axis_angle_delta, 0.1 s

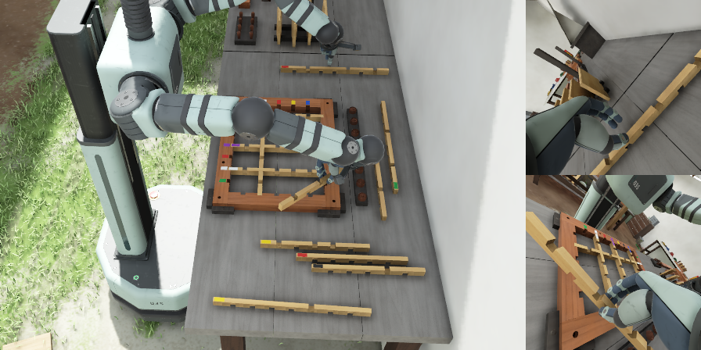R 537 -209 93, -5 -3 -100, -64 77 1, 8, tips 12 28 104, 20 48 105, 5 48 105, -9 36 47. L 575 350 55, 0 2 -100, -1 -100 -2, 17, tips 12 -25 104, 20 -55 105, 6 -54 105, -8 -34 55. Base. Camera 397 -1126 1160, -2 65 -76, 100 4 1

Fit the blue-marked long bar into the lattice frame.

right position: -1.3 5.6 0.2; rotation: -0.06 0.05 1.00 18.8; gripper: 0.0; thumb: 0.2 1.5 -0.5; index: -0.1 -0.6 -0.2; middle: 0.0 -0.6 -0.3; ring: 0.0 0.0 -0.1
left position: 0.0 0.0 0.0; gripper: 1.7; thumb: 0.0 0.0 0.0; index: 0.0 0.0 0.0; middle: 0.0 0.0 -0.1; ring: 0.0 0.0 0.0
base: 0.0 0.0 0.0
